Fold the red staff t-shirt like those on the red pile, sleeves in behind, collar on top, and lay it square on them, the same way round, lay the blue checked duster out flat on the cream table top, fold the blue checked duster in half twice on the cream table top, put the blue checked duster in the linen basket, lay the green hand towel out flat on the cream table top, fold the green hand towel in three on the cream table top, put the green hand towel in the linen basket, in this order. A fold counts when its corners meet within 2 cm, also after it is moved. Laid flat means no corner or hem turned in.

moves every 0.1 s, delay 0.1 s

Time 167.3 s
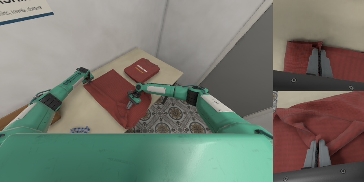C555 R483682335449571451430500572005e589609321 L379685410474593527571500570003e387606306 E500555

R501499499500500500536 L501498499500500501537
hold
L501498498500500500500
hold
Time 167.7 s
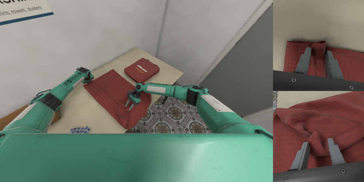C555 R483682335449571451430500572041e589609321 L379685410474593527571500570040e387606306 E500555

hold
hold
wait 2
R507491505 L504488499
R513482511 L507476498
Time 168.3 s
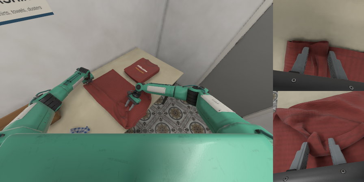C555 R483682335449571451430500572041e589609321 L379685410474593526571500570040e387606306 E500555

R519475515501501499500e514484506 L509468492500501500500
R523474515501504498500e520481505 L509468485499502500500
R523476514502509496500e524480503 L505472476498504500500e475490484
R522481511503513494500e526481500 L502478469498506500500e473489479
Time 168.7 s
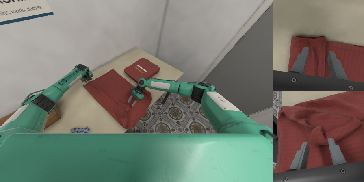C555 R490673341449572453432500573041e596602322 L382674407474593526572500569040e380603302 E500555

R522484509503514493500e525481499 L499482464498507501500
R522485509504515493500e524480499 L498484462497507501500
R522485509504515493500 L498485462496507500500
R522484509504515493500 L499485463497506500500
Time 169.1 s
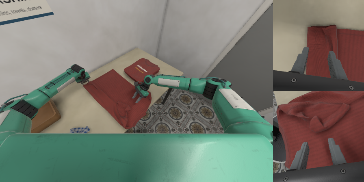C555 R500666346449579467449502586041e607593322 L382666393476593526579503562040e367598290 E500555

R522485509504514493500 L498485462497507500500
R523486508503514493500 L498485462497507500500
R523485509503515493500 L498484463497507500500
R523485509504515492500e514478498 L499484462497507501500
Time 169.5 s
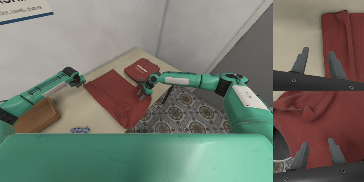C555 R509659350452586483469502595041e617585321 L381660377478594524585506553040e357592278 E500555

R523485508504515492500e513478498 L498484462497507501500
R523484508504515493500e512481497 L498485462496507500500
R523485508504514493500e510484497 L498485463496507500500
R524484509504514493500e509484497 L498485463497506500500
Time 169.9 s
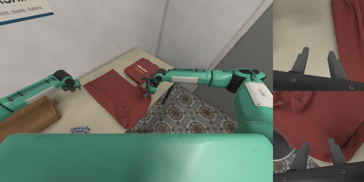C555 R517654354459591496489499599041e623576319 L380654363479595523589509545040e349583267 E500555

R524485508503515493500 L499485462497506500500
R524485507503515493500 L498484462497507501500
R522485507503514493500 L499485465497507501500
R520486507503512493500 L499486468497506500500
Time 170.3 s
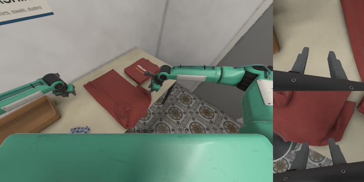C555 R527648358469595509510494599041e628569317 L380648347481596520593511535040e344572255 E500555

R517489505503510494500 L499489474498504500500
R513492503502507496500 L499492481499503500500
R507495501501504498500 L501496489499502500500
hold
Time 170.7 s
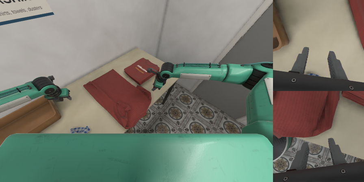C555 R536642361481597518527488596041e630566316 L379643334482597519596512527040e342562248 E500555

hold
L500499500
hold
hold
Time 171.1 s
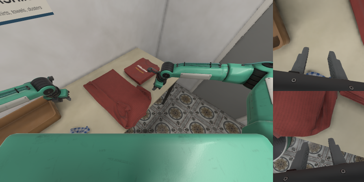C555 R536642362482597518528487595041e630565316 L379643333482597519596513526040e342561247 E500555

hold
hold
R501500499
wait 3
B500499502
B500496506
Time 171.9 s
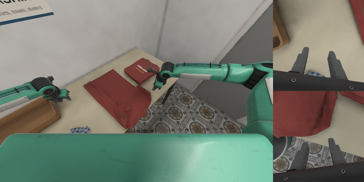C555 R536642361482597518528487595041e630565316 L378643333482597519596513526040e342561247 E500555

B501490513
B501485521
B502480528
B502475534
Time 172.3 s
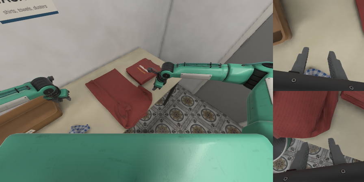C555 R536642361482597518528487595041e630565315 L379643333482597518596513526040e341561249 E500555

B503470541
B503466547
B504463553
B504459559
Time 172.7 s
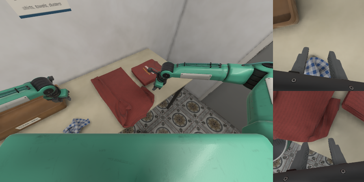C555 R536642362482597518528487595041e630565314 L379643333482597519596513526040e340561250 E500555

B505455564
B506451568
B507448572
B507446576
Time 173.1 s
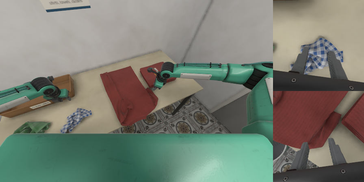C555 R536642362482597518528487595041e630565313 L379643333482597519596513526040e340561252 E500555

B507445579
B507443581
B508441583
B508440584
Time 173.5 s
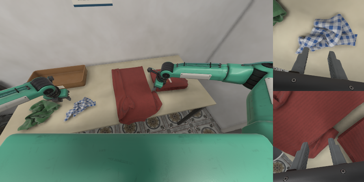C555 R536642362482597518528487595041e630565313 L379643333482597519596512526040e340561252 E500555

B508440585
B508440584
B508440584
B508442583
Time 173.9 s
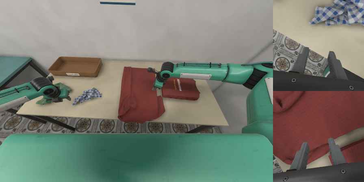C555 R536642362482597518528487595041e629566313 L378642333482597519596513526040e339561252 E500555

B508443581
B507445578
B506446576
B506449572
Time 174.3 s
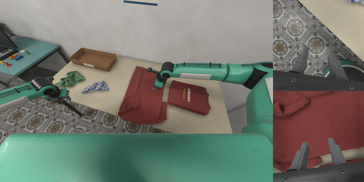C555 R536642362482597518528487595041e629565313 L378643333482597519596513526040e339561252 E500555

B506452567
B505456562
B505459558
B504463553
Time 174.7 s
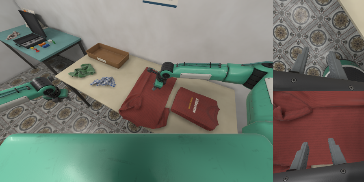C555 R536642362482597518528487595041e629565314 L378642333482597519596513526040e340561251 E500555

B503467546
B502472540
B502476533
B502481527
